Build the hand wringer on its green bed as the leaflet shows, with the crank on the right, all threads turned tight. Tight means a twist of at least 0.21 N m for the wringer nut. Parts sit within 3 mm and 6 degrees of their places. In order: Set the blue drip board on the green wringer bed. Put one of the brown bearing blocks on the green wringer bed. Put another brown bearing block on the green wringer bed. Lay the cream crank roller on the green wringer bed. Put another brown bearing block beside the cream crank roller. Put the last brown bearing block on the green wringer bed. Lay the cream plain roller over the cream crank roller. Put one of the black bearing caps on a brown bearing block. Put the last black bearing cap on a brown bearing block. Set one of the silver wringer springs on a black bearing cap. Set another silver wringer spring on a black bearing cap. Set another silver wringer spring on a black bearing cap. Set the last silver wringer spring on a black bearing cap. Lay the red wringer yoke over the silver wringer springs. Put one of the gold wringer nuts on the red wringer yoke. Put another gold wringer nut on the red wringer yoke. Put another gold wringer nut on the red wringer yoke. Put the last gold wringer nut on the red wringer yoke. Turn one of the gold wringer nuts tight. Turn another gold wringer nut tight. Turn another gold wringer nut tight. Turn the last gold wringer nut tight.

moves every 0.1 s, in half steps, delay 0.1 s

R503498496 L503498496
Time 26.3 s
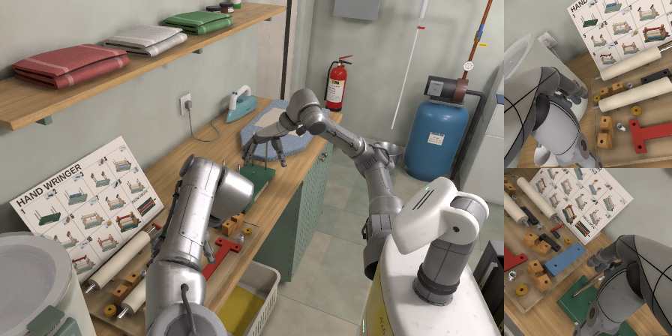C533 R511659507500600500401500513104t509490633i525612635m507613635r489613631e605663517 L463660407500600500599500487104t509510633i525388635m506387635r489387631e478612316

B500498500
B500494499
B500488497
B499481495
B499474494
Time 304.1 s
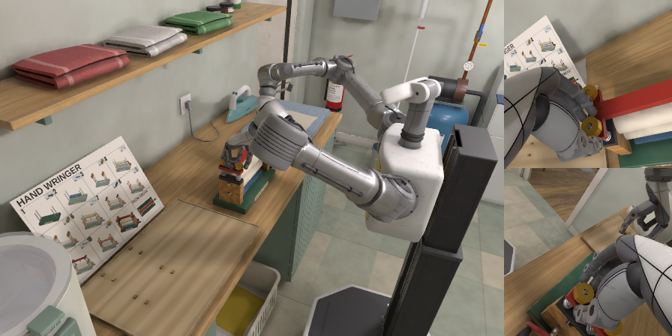C533 R516671579498600501495500400031t515527634i526575635m507574635r489544571e595624642 L490671522501600502600499496030t515473634i526426635m507426636r489457571e515597430

R502498495500400496500e405524448 L502498499496402502500e513466615
R502498495500426496500 L504498498496426502500e519470592
R503496494501456497500 L504496498496454500500
R505496493502480499500 L505496497497478499500
L503498496
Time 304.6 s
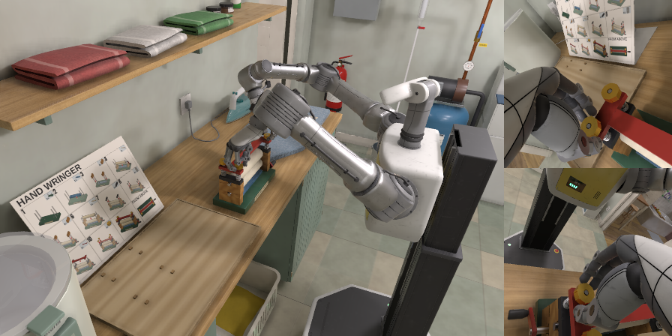C533 R516670579499600499558500418031t515527634i526575635m507574635r489544571e577629633 L490671522501600500581499558030t515473634i526426635m507426636r489457571e518589453

hold
R502498499501500497500 L501500497498500501500
R502498499
L502498499
Rt500503500i500498500m500497500 Lt501496500i500503500m500504500
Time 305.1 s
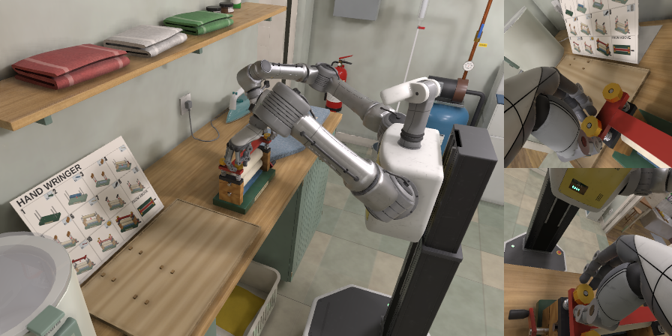C533 R516670579500600500559500419031t515527634i526575635m507574635r489544571e576629632 L490671522500600500581500559030t515473634i526426635m507426636r489457571e518589454

Rt501506500i500494500m500493500 Lt501494500i500507500m500507500
Rt501509500i500491500m500490500 L501498497501502502500i500507500
R501498497500502500500t501504500i500491500m500495500 Lt500500499i500505500m500506500
R501500497500506500500t500501500i499500500m500498499 L501498497500504500500t500496499i499502500m500502499
R502500499500508500500t501508498i499499499m500496498r500500499 L502500499500508500500t501488496i499504498m500505497r500500498
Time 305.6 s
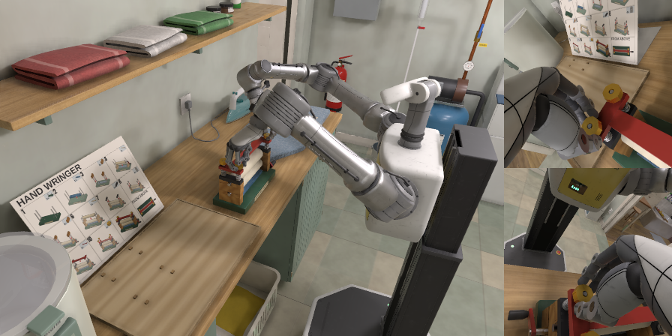C533 R516670578500600500558500418021t515531635i526568636m507568636r489544571e576629632 L490670522500600500581500558022t515470634i526432636m507432636r489457571e518589454

R502500499500518500500t501515496i498496498m500493497r500500497 L502500499500520500500t502480495i499507497m499507496r500500497
R502498499501536502500t502519494i499492497m500490496 L502498499500538500500t502480494i499508497m499508496r500500497
R502498499501562502500t502518494r500500497e547486530 L501498497500562500500t502481494r500500497
R504498498500588500500t502519494i499490497m500490496r500500497 L501498497502588499500t501482494i498509497r500500497e489524411
R504498498500606500500t501518494r500500497 L503498496502606499500t501482494r500500497
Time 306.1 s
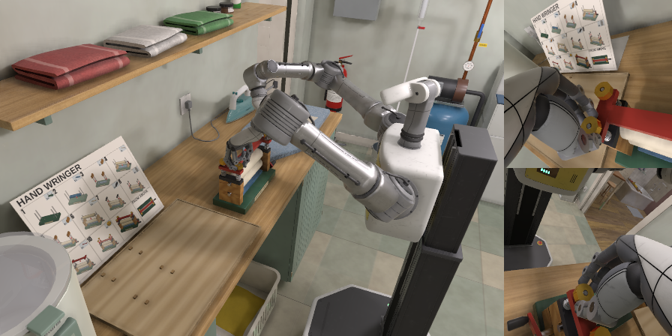C533 R516671579500600501527501404019t516533634i526569635m507568635r489544568e582628636 L490671522500600499596500527019t516468634i526432635m506432635r489457567e517590446

R504498498498614501500t501518494r500500497 L502498495502614499500t501482494r500500497
R504498498499614503500t502518494i498491498r500501497e591458527 L500498496502614499500t501482495r500499497e500550387
R504498498499610503500t502519494r500501497 L500498496503610501500t501482495r500499497
R505498497499604503500t502519495r500501497 L500496496503604501500t501482495r500499497
R505498497499598503500t502519494r500501498 L498498496502598499500t501482494r500499498
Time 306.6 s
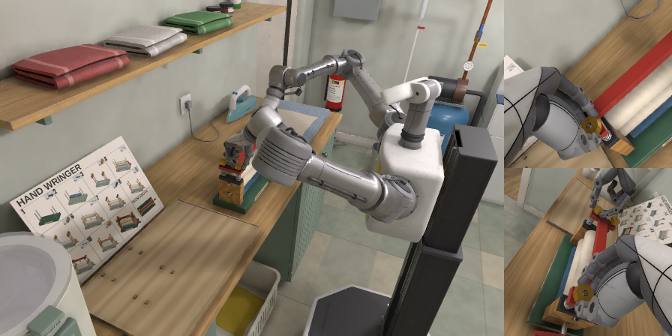C533 R516671579501600501435501424019t516533634i526568635m507567635r489545563e604618644 L490671522500600499576499435019t516467634i525431635m506432635r489456563e516600420

R504498495499594503500t502519494r500501498 L498498496504594498500t501483495
R504498495499592503500t502519494r500501499 L498498496502592499500t500483494r500498499e485536485
R503498494501592502500t502518494r500501499 L496498497502592499500t500483494e462570497
R502498495501594502500t502518494 L496498497502594499500t500483495e447596514
R501498493500602500500t502518494m499490496 L498498496501602497500t500482495m500507498
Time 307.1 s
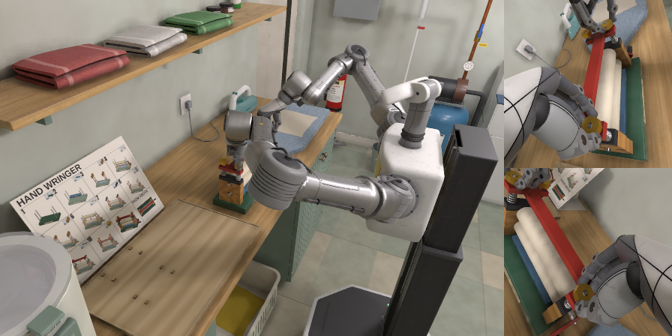C533 R517671579500600500400500498019t516533634i526569636m507568636r489546560e608613642 L490671522499600499503499400019t516467634i526431635m506433635r489453560e513610412

R501498493502610499500t502518494e416458443 L499496498501612497500t500483495
R499498494502614499500t502518494 L500498500501616497500t500484495i498512497
R499496494504614500500t502518494 L500498500501616497500t499484495
R500498496504616498500t502519494e408458411 L500498500499616498500t499484495e462536617
R499498494504606498500t502519494e423458409 L500498500497608499500t499484495e476516614
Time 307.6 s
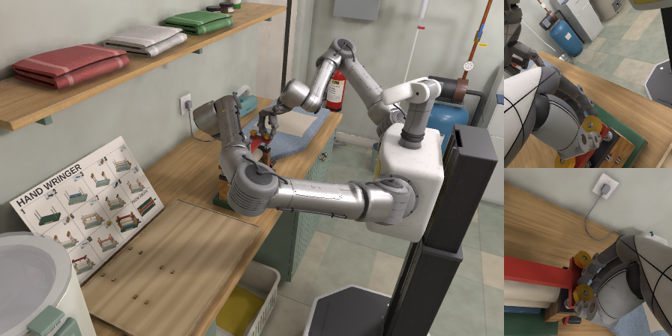C533 R517671579500600499443501582019t516533634i526568635m506567635r489546560e589604629 L489671522499600501418500442019t516466634i526430636m506432635r489453560e501628428

R499496494504582498500t502519494m500492497e449456420 L502498499497582499500t499484495e487500592
R500496496504554498500t502519494 L502498499497554499500t499485495
R500496496502528499500t502519494 L502498499498526501500t499484495
Rt501518494i498491497m500491496e491496487 L502498499498510501500t499484495
Rt501518494 Lt499484495
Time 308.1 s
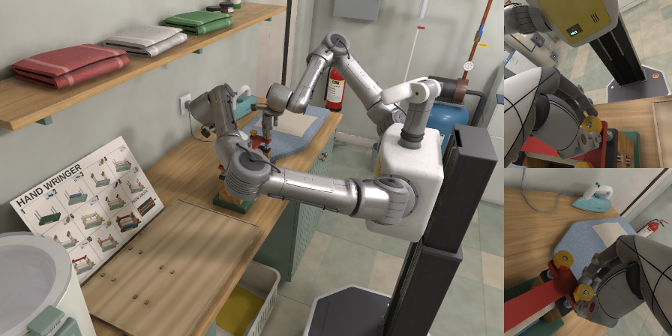C533 R517671578500600499493501600019t516533634i526568635m506567636r489546560e578595614 L489671522500600501400500492019t516466634i526430636m506432635r489453560e498629445

Rt501518494 Lt499484495
R500496496500496500500t501512497i499494498m500494498 L501498497498496501500t499490497i499508498m500505498
R500498496500486500500t500503500i500498500m500498500 L501498497500486500500t500498500i500502500m500501500
R501498497500470500500t500499500i500501500m500501500 L501498497500470500500t500501500i500499500m500499500
R501498497500446500500 L501498497500448500500e506492456
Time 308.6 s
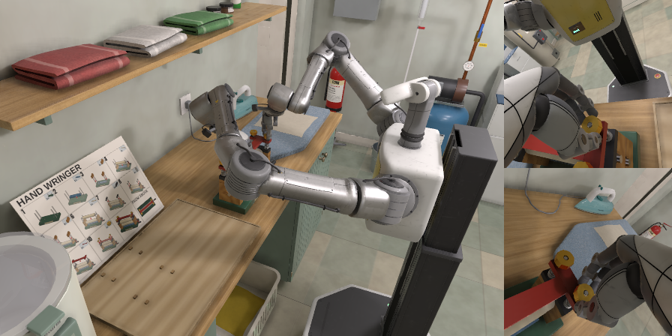C533 R517671578500600500486500599020t516532634i526569636m506568636r489546560e578595614 L490671522500600500401500486021t516468634i526430636m506432636r489453560e498629445

R499498498500424500500t500499500 L501500497501426502500t500500499i500499500m500499500
R502498499500406500500t500499500i500501500m500500499e557530570 L503498496501406502500t500501500i500499500e521480410
R504498498498396501500t499496500i500504500m500502499 L503498496503394501500t499503500i500496500m500497500
R504498500498392501500t499495499m500505499r500498504 L503496496503390501500t499504500i499495499m500497499e538462405
R504500503499390503500t499496500m501506500r500497507 L504498498503388501500t500502500m500497499
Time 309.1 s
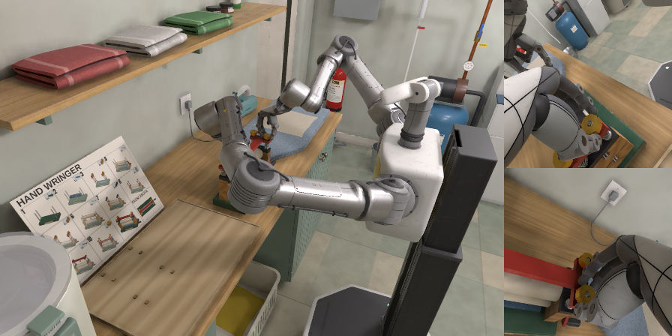C533 R516671578501600500422501562027t515529634i526572636m506572635r489546560e590600628 L489671522499600499437498422027t515470634i526426636m506428636r489453560e502625427

R504500503498390501500t500499500m501504500r500497507e582544561 L504498500503388501500t500501500i500499500r500502504e549442434
R504498503496392502500m501500500r500499506 L504498500504392503500t500501500i500501500r500501506e551430455
R502498504496398502500r500500504 L506496499505398502500i500502500m501500500r500501506
R500498504496402502500r500500503 L506496499505402502500r500501506
R499498503497404499500r500500502 L506500499503404501500r500502505
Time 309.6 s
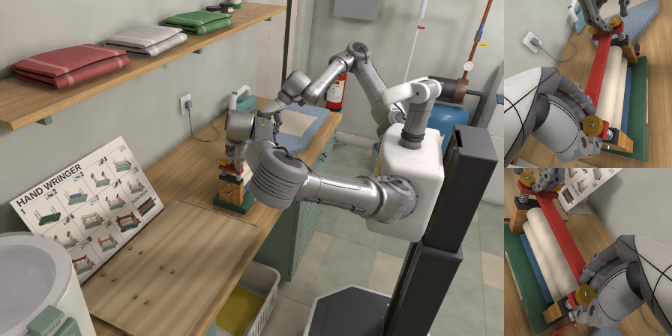C533 R517671578500600502404501473031t515527634i526574635m507575635r489543570e608610641 L490671522500600499527499404031t515472634i525425635m507426635r489455566e514609412

R497496499497406499500e475546513 L504500500501404502500e499476528
R499498498497402499500e452564512 L503500501501402502500
R500500500496396497500 L504498503501396502500r500500501
R502498499496390497500 L504498503501390502500e491460595
R503498496499388498500 L503498501499388503500
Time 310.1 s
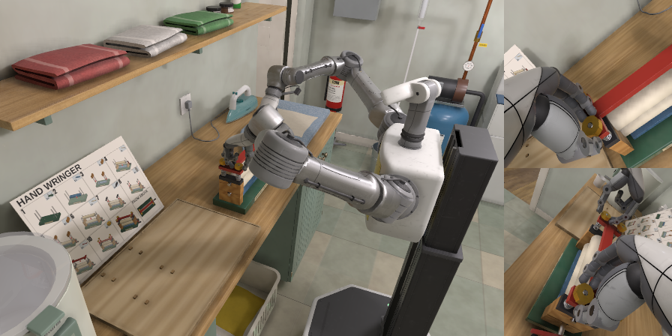C533 R516671579499600501460501408031t515527634i526574635m507575635r489543571e603620644 L490671522501600500592499460030t515473634i525425635m507426635r489457571e514602420

R502498495499388498500 L502498499496390502500
R502498495500390496500e394532449 L504498498496390502500e507458625
R502498495500406496500 L504498498496406502500e517460611
R502496495501430497500 L504496500496432502500
R503496494501460497500 L504498498498460501500
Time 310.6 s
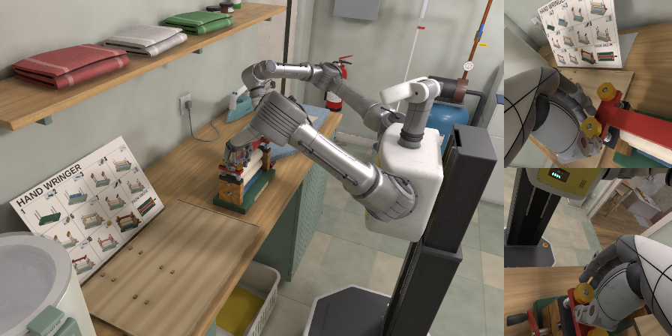C533 R516671579499600499548500412031t515527634i526574635m507575635r489543571e580629636 L490671522500600501588500548030t515473634i525425635m507426635r489457571e516591447

R503498494503484496500
R503498496
L504498498
R502498499500500500500
hold
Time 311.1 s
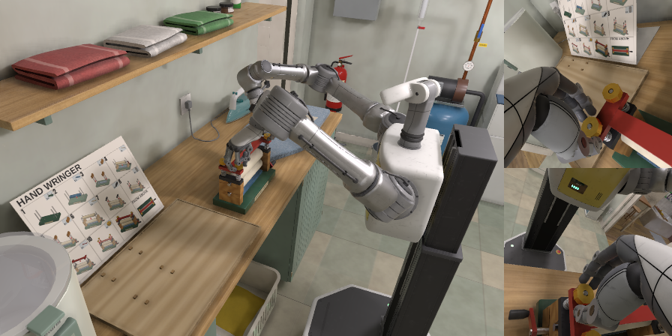C533 R516671579500600500558500418031t515527634i526574635m507575635r489543571e576630632 L490671522500600500582500558030t515473634i525425635m507426635r489457571e517590453

Rt500502500i499497500m500498500 Lt500499500i500502500m500502500
R503498496t501505500i499494500m500495500 Lt501496500i500505500m500505500
Rt501508500i500491500m500492500 Lt501492500i500508500m500508500
R503498496500502500500t501509500i500495500m500495500 Lt501491500i500507500m500505500
R502498499500504500500t500499500i500500499m500495500 L502498499500504500500t500502500i500505500m500499500
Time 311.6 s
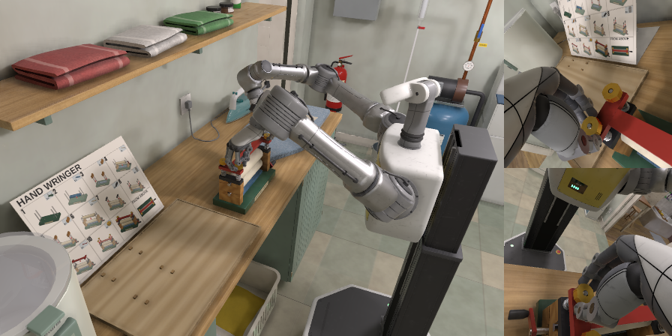C533 R516671579500600500558500418022t515531635i526569636m507569635r489543571e576630632 L490671522500600500582500558022t515469634i525431636m507430636r489457571e517590453

R502500499500506500500t500505499i499496499m500498499 L502500499500508500500t500497499i500502499m500503499
R502500499500514500500t501512496i499492497m499495497r500501497 L502500499500514500500t501490497i499505498m499507497r500500497
R502498499500532500500t502520494i498489497m499492496r500500497 L502500499500530500500t501486496m499508497
R502498499500552500500t502519494r500500497e538488525 L501498497500552500500t501487497r500500497e493510452
R504498498501580502500t502519494i498490497m500491497r500500497 L503498496500580500500t501488497i499505499m500507498r500500497
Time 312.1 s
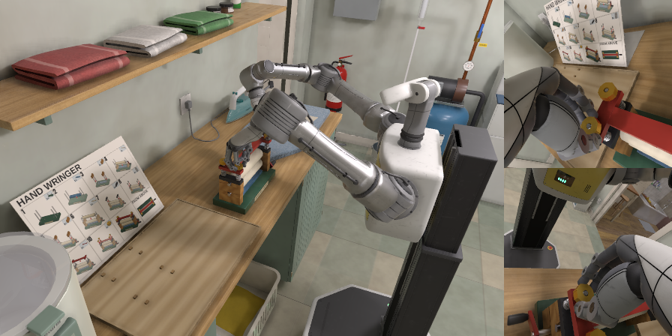C533 R516671579500600500543500410020t516532634i526568635m506568635r489544569e578630634 L490671522500600499590500543020t516468634i525433635m506431635r489457569e517591450

R504498498501602502500t501518494i498489497r500500497 L502498495502602499500t501488497r500500497
R504498498500612500500t501518494r500500497e596466540 L502498495502612499500t501486496i499506498m500508497r500500497e494546381
R502498499498614501500t501518494r500501497 L502500495502614499500t501484496i499507498m500509497r500499497
R502498499499610503500t501518494i498490497r500501497 L502498495502610499500t501482494i499508497m500510496r500499497
R504498498499606503500t501519495r500501497 L500498496504606498500t501483495r500499497e507538419
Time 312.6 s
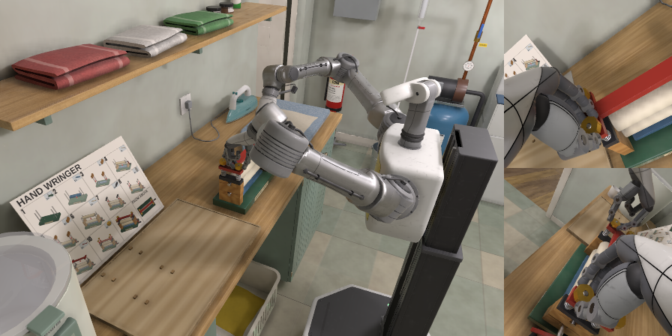C533 R516671579501600501455501411019t516532634i526567635m507568635r489544564e599622643 L490671522500600498589499455019t516467634i525433635m506431636r489456564e515599425

R504498498499600503500t501519495 L497498495504600498500t501484495
R504498498499594503500t501519494m500492497r500501498 L497498495502594499500t501483495r500499498
R503498496499592503500t501519494 L496498497502590499500t501483495e489534483
R503498496501594502500t501518494r500501499 L496498497502592499500t501484495r499499499e468566494
R502498495503596501500t501518494r500501499 L496498497502596499500t501483495r499499499e448596509
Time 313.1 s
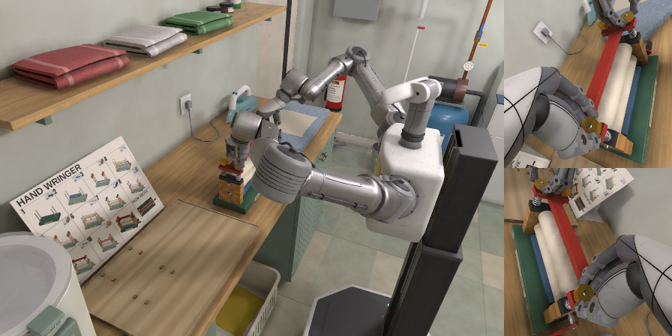C533 R517671579501600499403501477019t516532634i526568636m507568635r489546561e609615644 L490671522499600499523499403019t516468634i526433635m507431635r489455561e516606412

R502498495503604501500t501518495 L496498497501604497500t501483495
R500498496503610501500t501517495e418464448 L496498497501610497500t501483495
R500498496503614501500t501518494 L497498499501614497500t501483495
R500498496502614499500t501518494e406454420 L497498499499614498500t501483495
R500498496502614499500t501518494 L498498501498614496500t500484495
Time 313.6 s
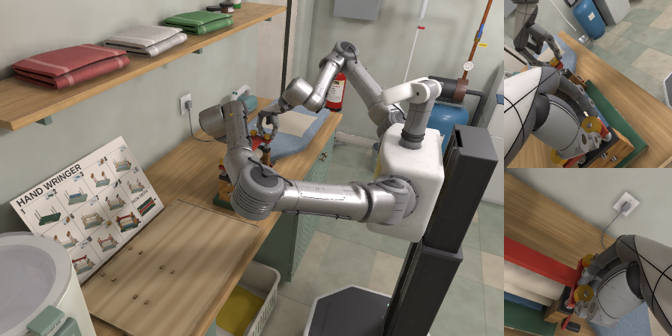C533 R517671578500600499425501566019t516532634i526567636m507569635r489546560e593608634 L490671521499600500434499425019t516467634i526432635m507431636r488454560e504625422

R500498496504610498500t501518494e422452408 L499498503498610496500t500484495e474518618
R502498495504588498500t501518494e446452415 L501498502497588499500t500484495
R502496495504560498500t501518494i499491497e469456433 L501496502498560501500t500485495
R502496495502532499500t501517495m499490496 L501498502497532499500t500485495
Rt500517495 L503498501497512499500t500485495
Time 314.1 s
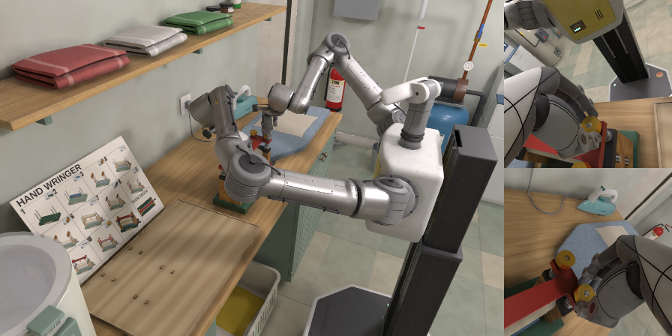C533 R516671578500600500490500600019t516533634i526567635m507569635r489546560e578596615 L489671522500600501400500490019t516466634i526432635m507430636r488454560e498630444

Rt500517495 Lt500485495m500512495
Rt500516495 Lt500484495
R502498499t500517495 L502498499500500500500t500484495
Rt500517495 Lt500484495m499511496
Rt500517495 Lt500484495
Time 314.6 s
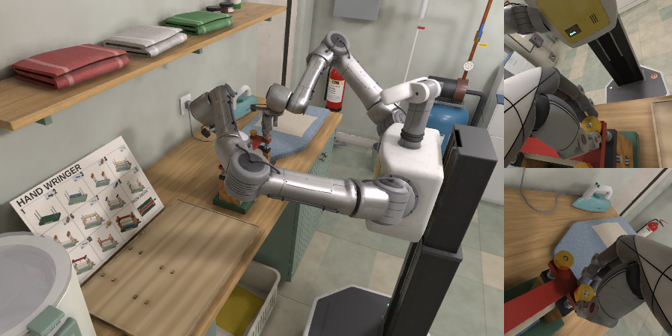C533 R516671578500600500492500600019t516533634i526567635m506569635r489546560e578595613 L490671522500600500400500493019t516467634i526432635m508431636r488454560e498630446

Rt500517495 L502498499t500484495
Rt500515496i498492498m500492497 Lt500487496i498507498m499510496
R501498497500492500500t500506499i499497499m500496499 L502498499500490500500t500494498i499503499m500504498
R501498497500478500500t500499500i500501500m500501500 L500498500500478500500t500501500i501500500m501500500
R501498497500456500500 L500498500500456500500i500499500m500499500
R504500498500434500500 L502498499500434500500t500501500e509490443
R504500500500414500500t500499500i500501500m500500499 L502498499500412500500t500501500i499499500m500500499
